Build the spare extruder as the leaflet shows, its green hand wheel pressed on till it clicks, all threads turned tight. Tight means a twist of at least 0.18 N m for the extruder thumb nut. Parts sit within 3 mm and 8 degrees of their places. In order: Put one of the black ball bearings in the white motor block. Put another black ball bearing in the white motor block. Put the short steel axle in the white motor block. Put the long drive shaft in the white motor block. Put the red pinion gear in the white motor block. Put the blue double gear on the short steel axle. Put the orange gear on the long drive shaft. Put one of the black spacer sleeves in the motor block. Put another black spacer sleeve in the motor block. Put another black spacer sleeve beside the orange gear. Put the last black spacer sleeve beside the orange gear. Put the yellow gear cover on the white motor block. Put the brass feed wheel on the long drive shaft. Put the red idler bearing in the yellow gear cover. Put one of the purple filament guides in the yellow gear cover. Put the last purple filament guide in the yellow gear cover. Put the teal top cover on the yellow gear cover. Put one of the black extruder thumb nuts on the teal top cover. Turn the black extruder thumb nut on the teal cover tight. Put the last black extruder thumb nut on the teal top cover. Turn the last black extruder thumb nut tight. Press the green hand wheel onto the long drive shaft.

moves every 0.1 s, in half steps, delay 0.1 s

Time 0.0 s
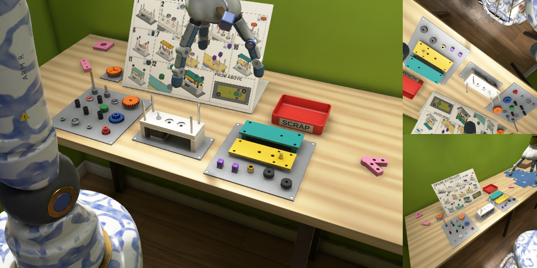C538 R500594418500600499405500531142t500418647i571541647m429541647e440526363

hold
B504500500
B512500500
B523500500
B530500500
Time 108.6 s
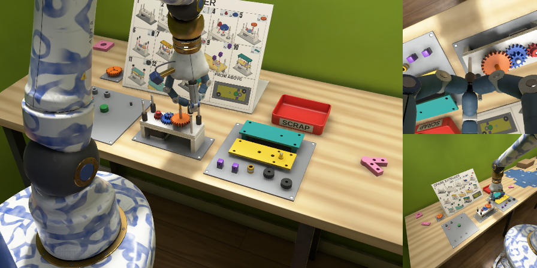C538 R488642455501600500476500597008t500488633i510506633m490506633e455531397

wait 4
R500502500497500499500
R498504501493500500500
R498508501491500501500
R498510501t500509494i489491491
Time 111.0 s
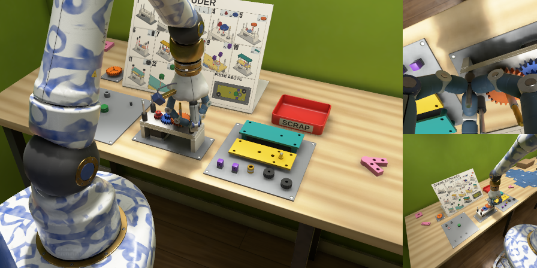C538 R488657455501600496476504597007t500488633i511505633m489506633e460535407

hold
hold
R499502498t500504497i494497496m506497496
R499504498t500499500i500499500m501500500
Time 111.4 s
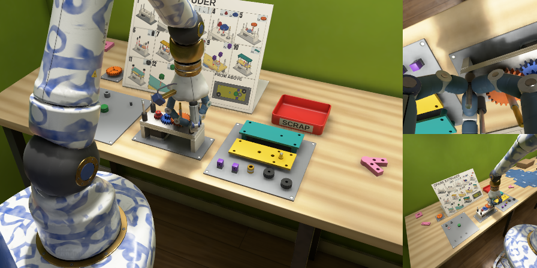C538 R488657455501600496476504597007t500489633i510505633m489506633e460535407

Ri501500500m499500500
R500496500t500498500i502501500m498501500
R500476500t500497500i503502500m498501500
R500456500t500496500i504502500m497502500
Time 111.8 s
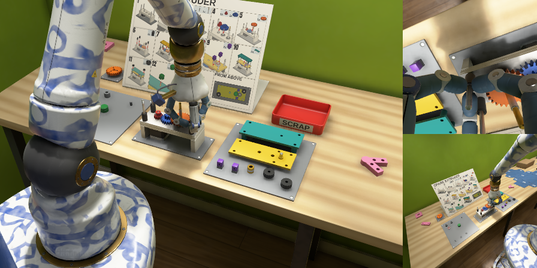C538 R487657455501600496476504597010t500487633i511505633m488507633e460535407

R499464498t500495500i504503500m496502500
R500484500m497502499
hold
hold
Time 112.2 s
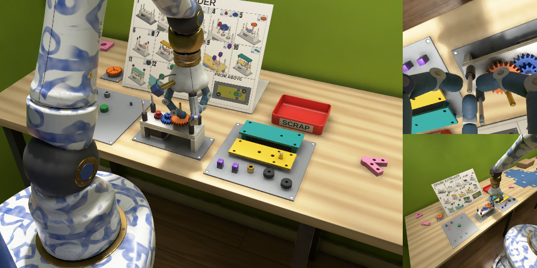C538 R487651455501600496476504597019t500482633i515508633m485509633e458533404

R500480500t500498500i502502500m498501500
R503460498t500493500i506504500m494504500
R520442498502510499500t500488500i511507500m489506500
R542438496503520501500t500485504i514509505m486508505
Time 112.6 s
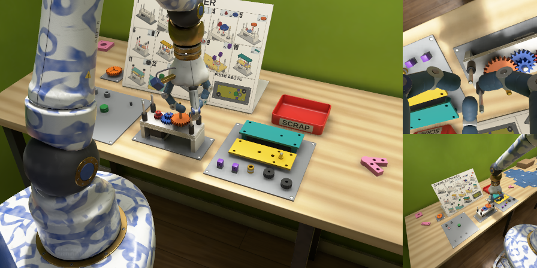C538 R488646455501600496477504597027t500478633i519510633m482511633e457532402

R570462493501530502500t500485509i516510511m484509512
R593494489501534502500t500484512i515509512m483510513
R605520489500536500500t500484509i516509509m484509509
R604534487502536499500t500488505
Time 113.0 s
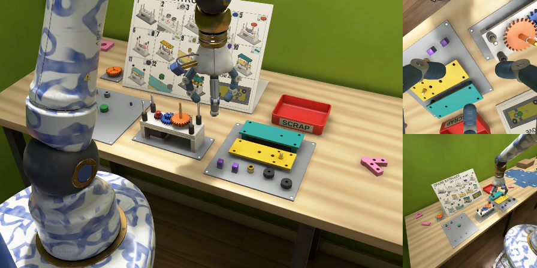C538 R504640454500600497498503600069t500459643i537522644m462522645e460533400

R599544490503536498500m495503501
R596548490503536498500i502501500
R592556490502536499500t500498500
R583562491502536499500
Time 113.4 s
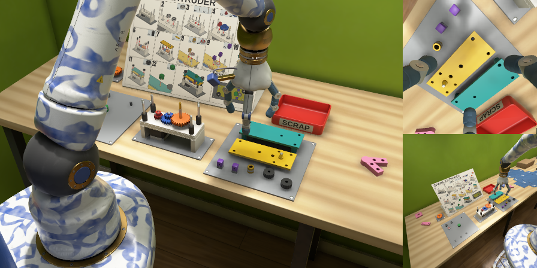C538 R524649451499600499524502597087t500450646i545526647m455526647e471539407

R557564494503528498500
R533560497502520496500
R511546498501510497500
R503532501
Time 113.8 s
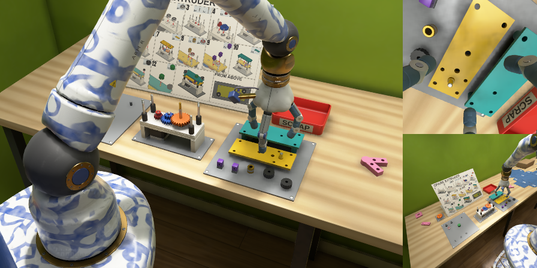C538 R534662450499600499542501591087t500448647i545526646m455526647e482548413

R500514500
hold
R500500500
hold
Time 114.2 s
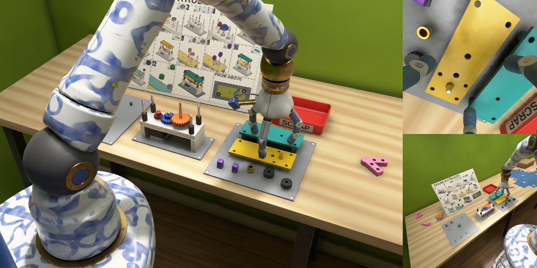C538 R535665450500600500542500591087t500448647i545526646m455526647e483549414

hold
R498502497
R494504494
R493506492500502500500
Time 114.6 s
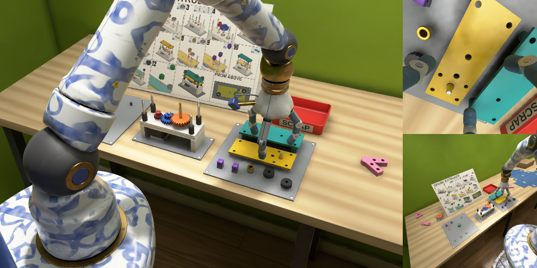C538 R534665450500600500542500591087t500448647i545526646m455526647e483549414

R493508492
R497510495
R499510498
R500512500
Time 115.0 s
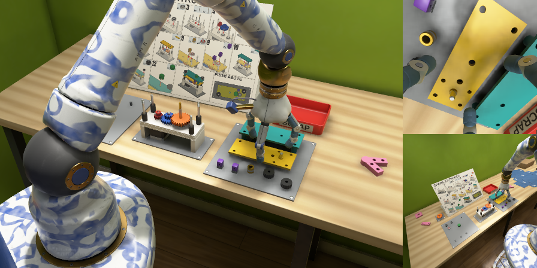C538 R533667449500600500543500591087t500448647i545526646m455526647e483549414

R500512500
R500508500
R500504500
R501502502
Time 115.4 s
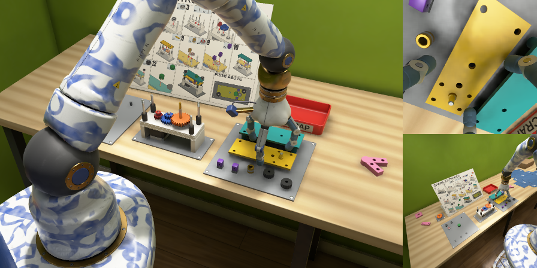C538 R533669449500600500543500591087t500448647i545526646m455526647e484550415

R502500508
R504500511
R504500511
R504502507
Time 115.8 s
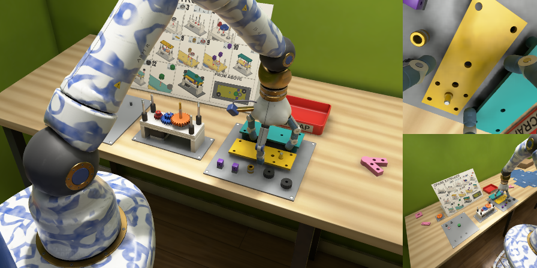C538 R534669450500600500543500591087t500448647i545526646m455526647e484551416

hold
R499504498
R498506497
R497510495
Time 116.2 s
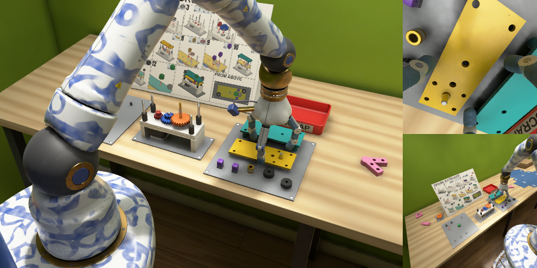C538 R534670450500600500542500591087t500448647i545526646m455526647e485552416

R498508497
R499506498
hold
hold
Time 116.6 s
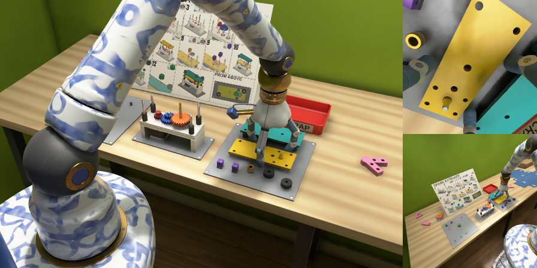C538 R534672450500600500542500591087t500448647i545526646m455526647e485552416

hold
R500502500t500505500i496497500m504497500
hold
R500502500t500505500i496497500m504498500
Rt500500499i495498500m504498500
Ri499500500m504498499
Rm504497499
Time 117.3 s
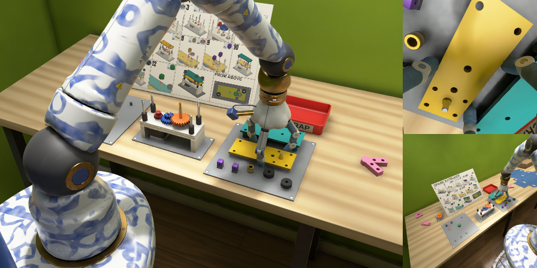C538 R534672450500600500542500591079t500451646i541524647m459524647e485553416

Ri501500500m504497497
Rt500506500i494496499m505497500
Rt500512499i487492498m510494499
Rt500516498i482489496m514491498
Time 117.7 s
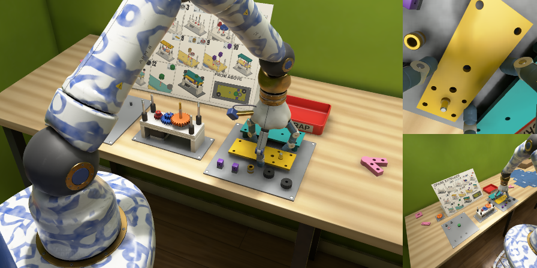C538 R534672450500600500542500591075t500452646i539523646m463522645e485553416

R500498500i486490497m514490497
R500488500t500517497i489490497m513488496
R500474500t500518497i493490498m510488497
R500460500t500516497i494490498m509487497
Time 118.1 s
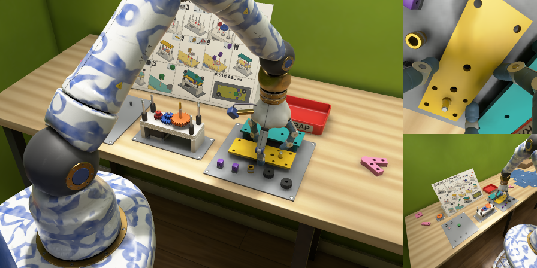C538 R534671450500600500543500591066t500453646i531521645m468522645e485552416

R500448500
R494430501i494489498m507486498
R482412501
R459408506i495489498m507485497
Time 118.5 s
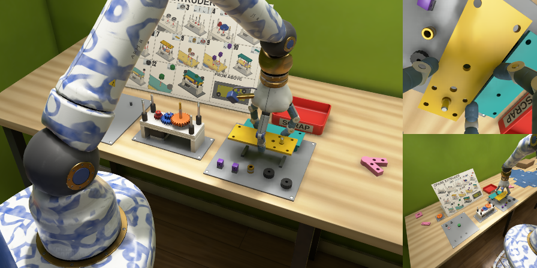C538 R533658450500600500543500590066t500452646i531520646m468521646e481547413

R437416512
R416434519501498502500
R401452521i496489498m507486497
R392470522
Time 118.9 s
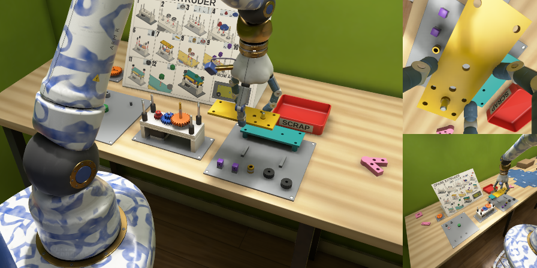C538 R519642453500600501542499591066t500451646i531520646m467520646e469538406

R389480524i497489499m506486497
R389488524
R389492524i498489498
R388496522
